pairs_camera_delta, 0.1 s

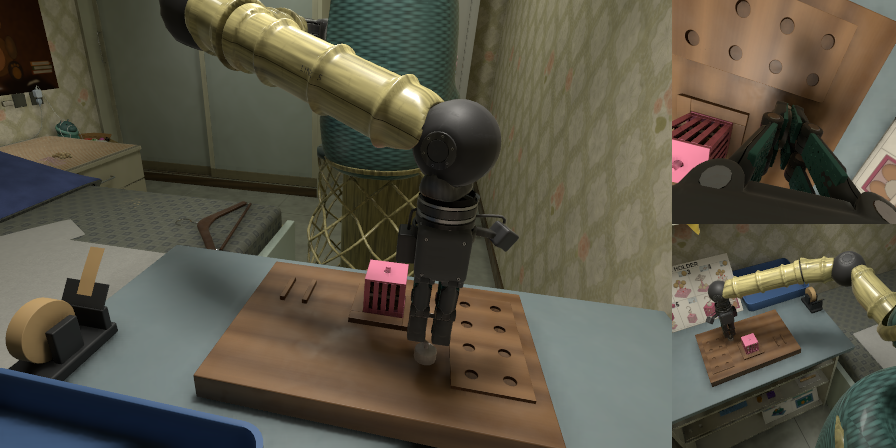R 117 128 520, -2 91 41, -20 40 -89, 4. Camera 417, 2 -91 -41

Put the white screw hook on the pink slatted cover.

position x=+0 y=-13 z=-5 rotation rx=+0.0 ry=-1.4 rz=-0.6 grip=-4
